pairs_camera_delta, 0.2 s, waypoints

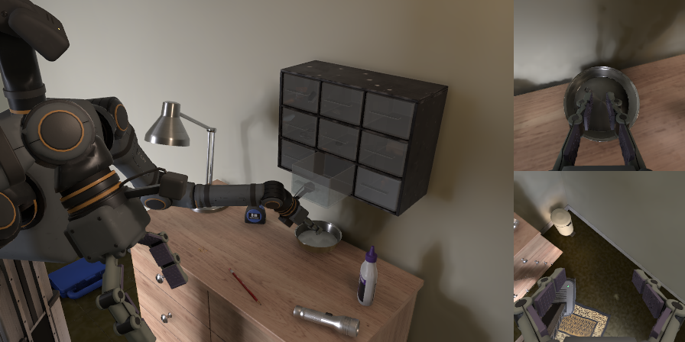R -105 162 499, 45 87 20, -13 28 -95, 106. L 179 176 1376, 59 48 65, 52 39 -76, 24. Camera 850, 0 -89 -45

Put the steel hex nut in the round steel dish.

R: position x=+1 y=+1 z=+0 rotation rx=+0.0 ry=+0.0 rz=-0.1 | L: position x=+4 y=+15 z=+10 rotation rx=+3.8 ry=-15.2 rz=-12.3 grip=+2
